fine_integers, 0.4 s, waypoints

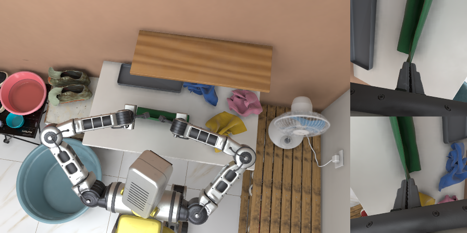R 434 -97 912, 37 0 -93, 93 1 37, 2. L 439 137 910, 38 0 -93, -93 -1 -38, 2. Base. Camera -19 -168 2320, 32 7 -94, 16 -99 -2
43372,-9696,91216,20075,20211,3884,170,43915,13651,91025,-20161,20044,-3912,174,0,0,0

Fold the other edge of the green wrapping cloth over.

47407,-9801,91861,19465,19606,4828,0,47889,13702,91621,-19491,19399,-4856,0,0,-4,1
